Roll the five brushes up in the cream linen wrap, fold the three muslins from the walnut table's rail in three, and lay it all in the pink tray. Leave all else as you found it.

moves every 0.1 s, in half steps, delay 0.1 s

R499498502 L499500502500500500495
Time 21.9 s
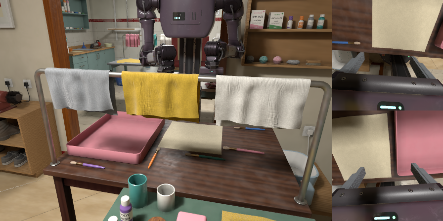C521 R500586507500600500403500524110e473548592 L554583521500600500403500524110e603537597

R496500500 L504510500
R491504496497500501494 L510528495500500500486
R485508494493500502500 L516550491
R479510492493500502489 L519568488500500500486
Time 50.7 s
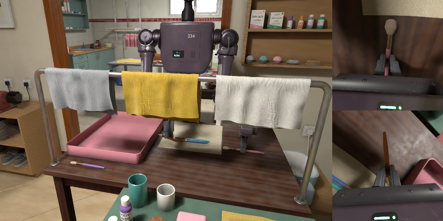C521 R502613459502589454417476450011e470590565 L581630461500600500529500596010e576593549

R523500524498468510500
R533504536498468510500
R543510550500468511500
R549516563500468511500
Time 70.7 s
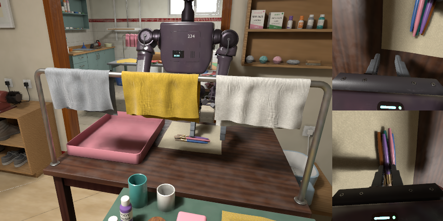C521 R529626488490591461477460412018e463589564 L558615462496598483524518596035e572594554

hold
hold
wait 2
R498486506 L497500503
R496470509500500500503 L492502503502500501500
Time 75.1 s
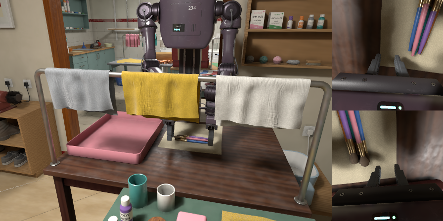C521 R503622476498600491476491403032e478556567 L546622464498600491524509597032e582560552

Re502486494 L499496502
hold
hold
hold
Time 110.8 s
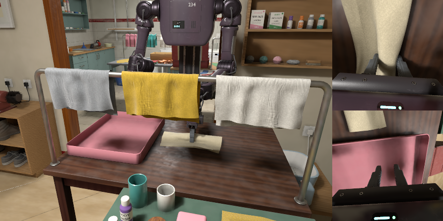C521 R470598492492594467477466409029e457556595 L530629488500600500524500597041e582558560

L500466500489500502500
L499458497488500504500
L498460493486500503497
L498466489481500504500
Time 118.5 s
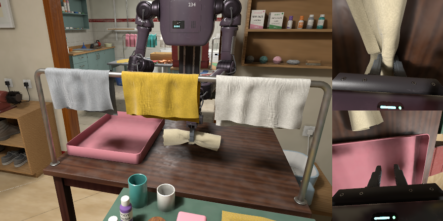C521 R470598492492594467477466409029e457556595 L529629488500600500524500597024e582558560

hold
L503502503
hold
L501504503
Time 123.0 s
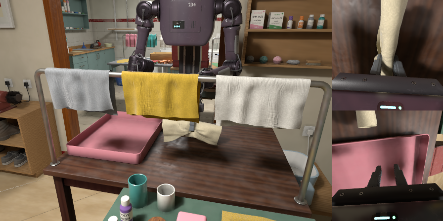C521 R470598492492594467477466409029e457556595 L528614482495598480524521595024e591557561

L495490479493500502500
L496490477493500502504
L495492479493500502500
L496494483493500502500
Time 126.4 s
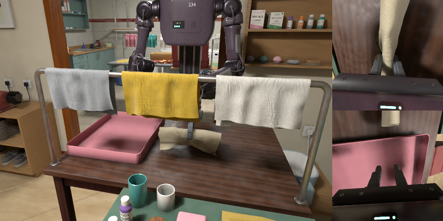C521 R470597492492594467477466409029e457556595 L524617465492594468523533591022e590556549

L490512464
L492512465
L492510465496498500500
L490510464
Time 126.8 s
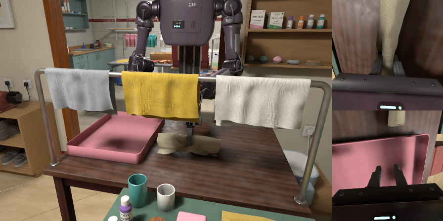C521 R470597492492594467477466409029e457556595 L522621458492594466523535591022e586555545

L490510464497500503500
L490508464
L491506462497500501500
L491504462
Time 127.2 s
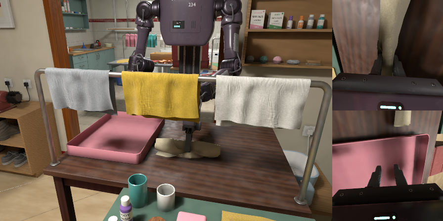C521 R470597492492594467477466409029e457556595 L520624451491593465523536590022e582553539

L491504462
L491504462
L491504462
L491504462
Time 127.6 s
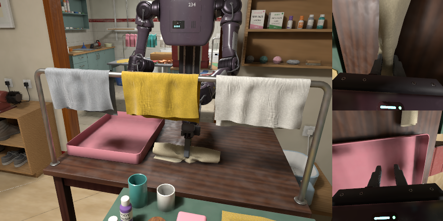C521 R470597492492594467477466409029e457556595 L519626444491593465523536590022e578551533

L490504464
L493502467
L496504477
L498502489
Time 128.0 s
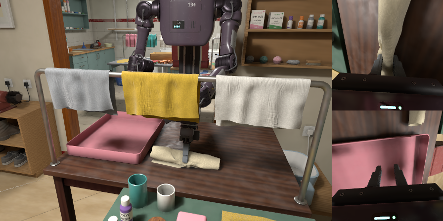C521 R470598492492594467477466409029e457556595 L517627436491593464523537590022e572547527

L498500493
hold
hold
hold
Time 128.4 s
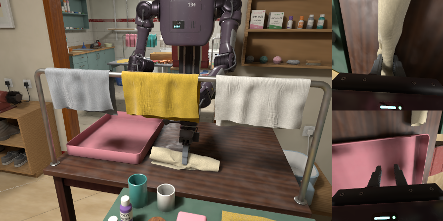C521 R470598492492594467477466409029e457556595 L516627435491593464523537590022e570545524

hold
hold
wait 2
L502502501503500499500
L501504498505500498500
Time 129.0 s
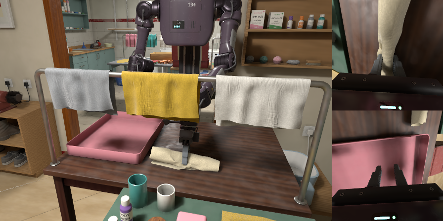C521 R470598492492594467477466409029e457556595 L516627435491593464523537590022e570545524

L501506498508500497500
L501506498510500497500
hold
hold
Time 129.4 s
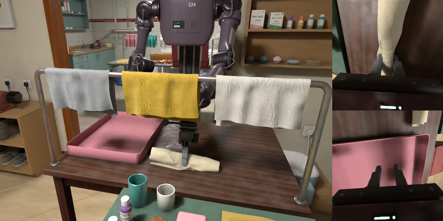C521 R470597492492594466477466409029e457556595 L516627434492595469523532592023e567542521

hold
hold
L501498503
hold
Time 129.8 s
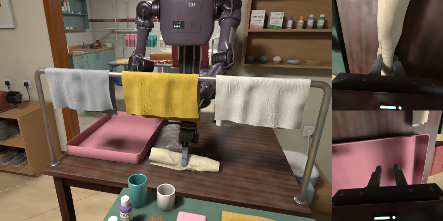C521 R470598492492594467477466409029e457556595 L516628434492595470523531592023e567541520

hold
hold
hold
L501496503
hold
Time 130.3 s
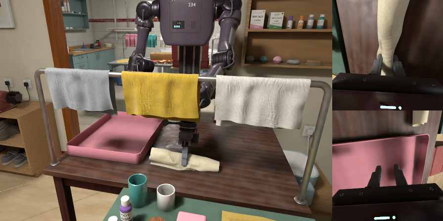C521 R470598492492594467477466409029e457556595 L516627434492595470523531592023e567542520

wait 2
L503502503500500500510
L503506503501500498507
L503504503503500499500
L503504503503500499512
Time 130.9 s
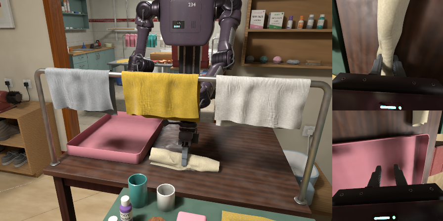C521 R470597492492594467477466409029e457556595 L516628434493595470523531592023e566541520

L502504501503500499500
L501498498503500499508
L502498501503500499500
L502496501503500499511
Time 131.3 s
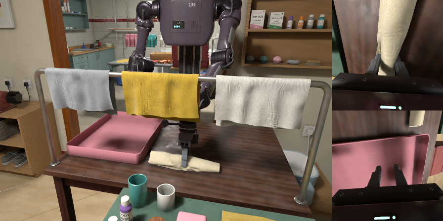C521 R470598492492594467477466409029e457556595 L516628433493596473524528593033e565539518

hold
L502496501502500501513
hold
hold
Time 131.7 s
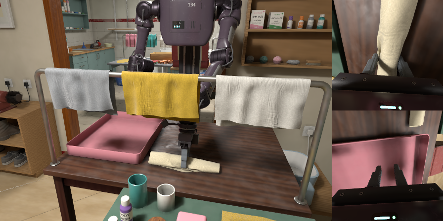C521 R470598492492594467477466409029e457556595 L516628433494597475524526594045e564538517

hold
L502488505
L503476508498500499503
L503464508496500500500
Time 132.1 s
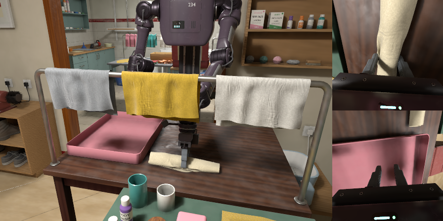C521 R470598492492594467477466409029e457556595 L516627433494597475524526594046e564539518

L507456511495500502500
L512452513495500502500
L518454513493500502500
L526460516493500502500
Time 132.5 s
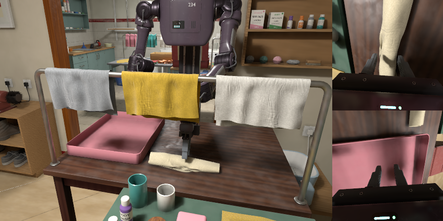C521 R470598492492594467477466409029e457556595 L517618435493596471524529593048e571545524

L533468519493500502500
L539470521493500502500
L541472522493500502500
L542472520493500502500
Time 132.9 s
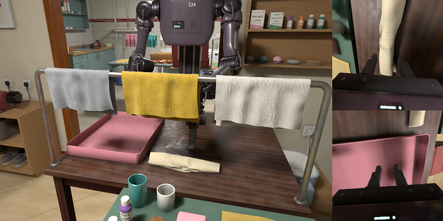C521 R470598492492594467477466409029e457556595 L524611439492594466523535591048e580550531

L540472519493500502500
L536476518493500502500
L529482515495500502500
L521486512
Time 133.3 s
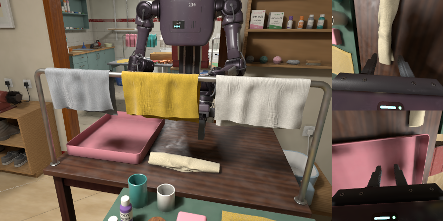C521 R470598492492594467477466409029e457556595 L533605443490592461523540589048e588553539

L514490509498500499500
hold
hold
hold
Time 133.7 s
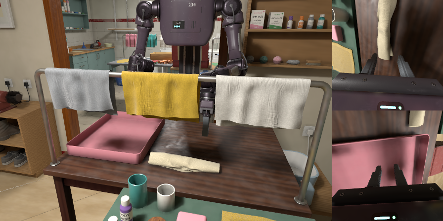C521 R470598492492594467477466409029e457556595 L536603445490591459523542588048e591554542

R509490493497504497500 L514490497500494506500
R519480484493508491500 L526480493498490512497
R531470473490514488500 L538472489498486516500
R539464465487518484500 L551464483499482521500
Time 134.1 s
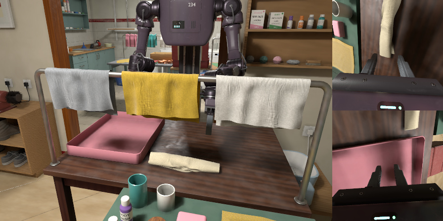C521 R473595489495593464472464411029e459556594 L539600443487590458515544589048e590555544

R543458461484520481500 L558460481498478523500
R544456457483520478500 L562456478497476525494e452506518
R545456455483522478500 L563454479496476526500
R545454455482522480500 L563454479496476526497
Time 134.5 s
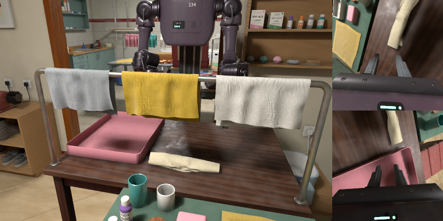C521 R483586480502588453453459422029e462557590 L553591438478586454492546589040e583556550

R544454457484520481500 L564454477497476525500
R542454456484520479500 L564454477497476525497
R544454457483522478500 L566454478497476525500e458482458
R544454457483522478500 L565456480497476525497e477480448
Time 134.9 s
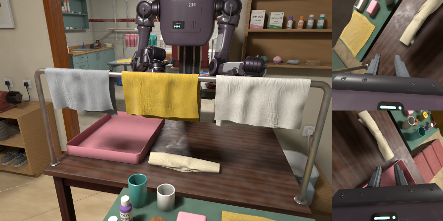C521 R493576469506581442434460436029e461556584 L567581433470579447467544584034e569555547

R542456456483520478500 L564454477499478525500e491476439
R544456452483516478500 L563454475498480527500e492466424
R545458449483512477500 L559456469498486529500
R547460443485506473497 L552456464499494530496
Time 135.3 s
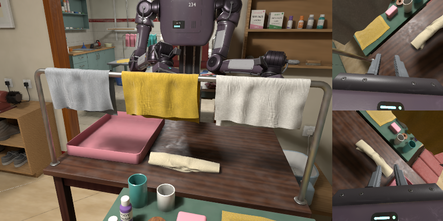C521 R503566458510571431420465452029e459555575 L581572427464572440446536576031e564549534

R547464437485502471500 L548454458501500530500e509414381
R546466434485498471496 L545454455501506532500e524406391
R546464434483496470500 L539452453498508533500e546416413
R546464434483494470500 L540450455498508533497e571436437
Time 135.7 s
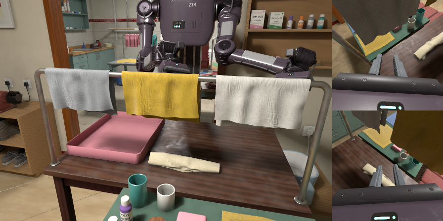C521 R513559443524560423413478456025e471554568 L591562417446560441440521577027e565530509

R546464434483494470500e525478450 L540452455500510534500e590454459
R543464437483496470497e503474446 L540452455499510532500e603468477
R536470445486496474500e504476450 L535458464500506528500e600478491
R530474456489496479500e504476456 L528466472500504523500
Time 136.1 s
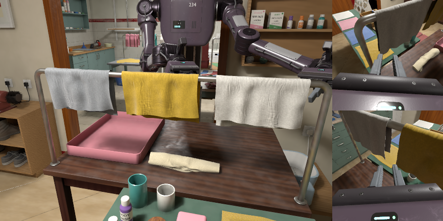C521 R524551428538543418411493455022e477550558 L600552406428543446443507582024e584518498

R520480469491496484500e498480465 L518474481500504517500
R511486483493498489500e495484474 L512482490500502511500
R504492495 L505490498
L499494504
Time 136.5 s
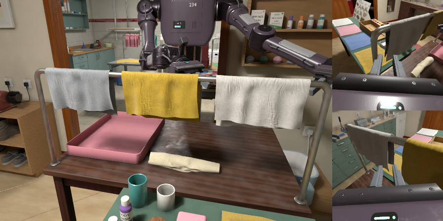C521 R528548421544534417412500453022e477546552 L605548401422534448444499583024e599514498

hold
hold
hold
R499498502
L497496507
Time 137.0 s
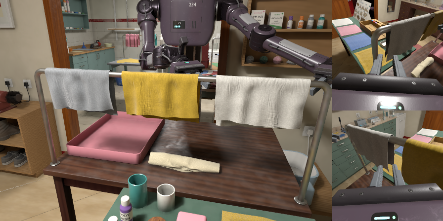C521 R528548421544534417412500453022e477546552 L605548401422535448444500583024e599514498

L494494511
hold
hold
hold
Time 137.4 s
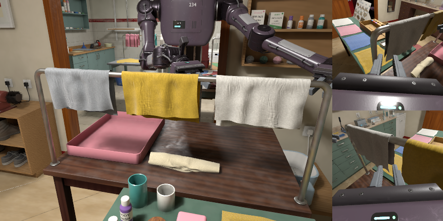C521 R528548421544534417412500453022e477546551 L604548401422535448444499583024e598514498

hold
R500500500 L495496502
R502502494 L489498500
R504502491 L485500499
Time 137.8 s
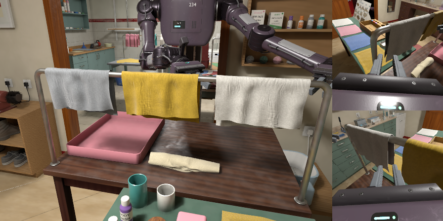C521 R529548420544534417412500453022e477546551 L604548401422535448444500583024e598514498

R505504487 L482502496
R508506486 L481502495
R508506484 L479502494
R506506483 L479500494
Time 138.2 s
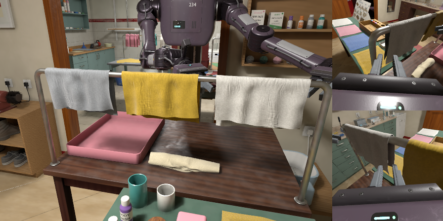C521 R531550417544534417412500453022e478544548 L601549398422535448444500583024e598515498

R508508486 L479502494
R509506486 L479502494
R508506486e500478472 L479502494
R506506483e494476470 L479502494
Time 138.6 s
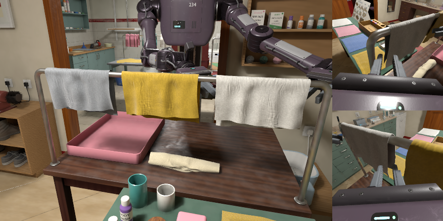C521 R533552412544534417412500453022e480541545 L597550396422535448444500583024e597515498

R506508483e498474471 L479500494
R509504486 L477498498
R512502490 L477498500
R516500491 L475498503
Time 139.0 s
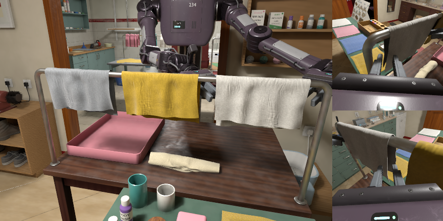C521 R535554408544534417412500453022e479537540 L592551393422535448444500583024e596515498

R520496493e509474476 L474496505
R515498495e505474476 L477494504
R508498495e504474478 L481494504
R506496496e505476481 L486494503
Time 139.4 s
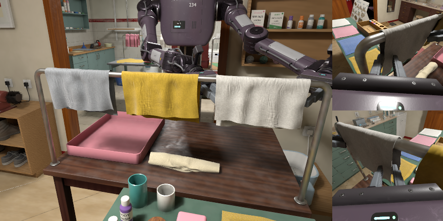C521 R539554405544534417412500453022e481533536 L588551393422535448444500583024e592516498

R503496497e504480484 L490496503
Re503484486 L494496504500500500497
L496494505500500500508
R498498506
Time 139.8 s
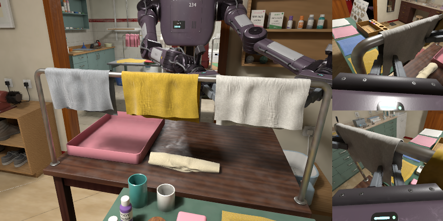C521 R540554404544534417412500453022e481530534 L586551392422535448444499583024e591516498

L497496507
hold
hold
hold
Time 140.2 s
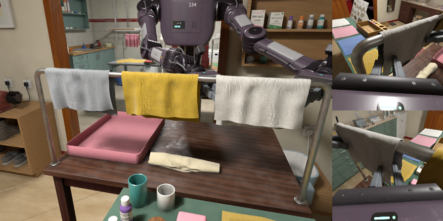C521 R540554404544534417412500453022e481530534 L586551392422535448444499583021e591516498

hold
hold
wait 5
R495496507
hold
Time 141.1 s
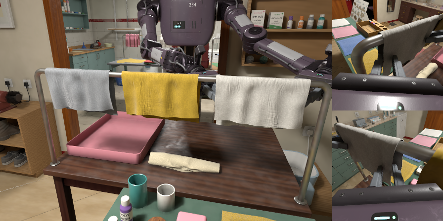C521 R540554404544534417412500453022e481530534 L586551392422535448444499583022e591516498

hold
R496498505
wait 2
R499496504500500500493 L498494506498500499492
hold
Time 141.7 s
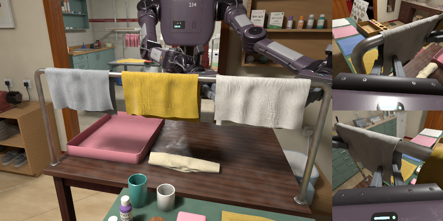C521 R540554405544534417412500453022e480531535 L586551392422535448444500583022e591516498

L498496506500500500492
L495496507
hold
hold
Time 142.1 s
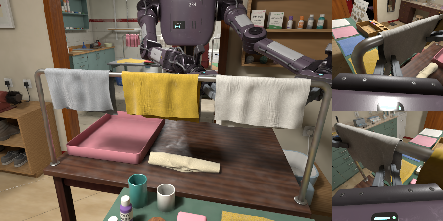C521 R540553404544534417412500453015e480531534 L586551392422535448444500583014e591516498

L498496506
hold
hold
hold
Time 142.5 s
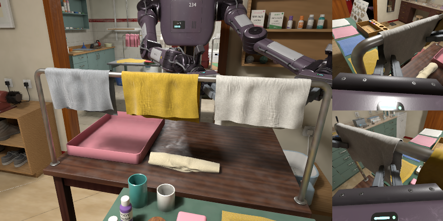C521 R540553404544534417412500453015e480531534 L586551392422535448444500583014e591516498

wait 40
R496498505498500499492 L497496507500500500495
R496498505498500499492
R498498506500500500492 L498494506499500502495
R499496504 L496494505
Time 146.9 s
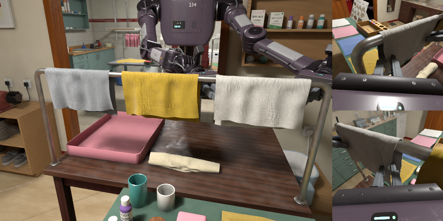C521 R539554405544534417412500453015e480531535 L586551392422535448444499583014e591516498

L498496506498500499500
hold
hold
hold
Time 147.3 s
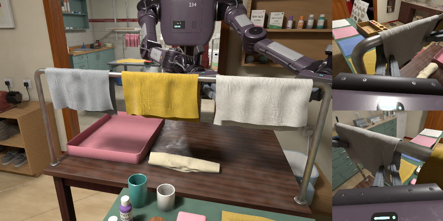C521 R540553404544534417412500453007e480531535 L586551392422534448444500583008e592516498

R498498506500500500504
hold
hold
R499496504500500500495 L498494506500500500495
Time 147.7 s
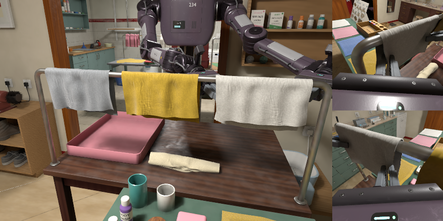C521 R540554405544534417412500453007e480531535 L586551392422534448444500583008e592516498

hold
hold
L495496507
hold
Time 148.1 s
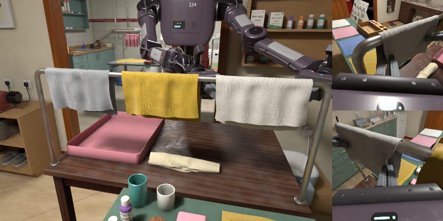C521 R540553405544534417412500453002e480531535 L586551392422534448444500583002e592516498

hold
hold
hold
hold
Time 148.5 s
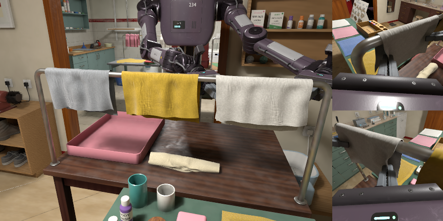C521 R540553405544534417412500453002e480531535 L586551392422534448444500583002e592516498

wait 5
L497494507
hold
hold
hold
Le525498503
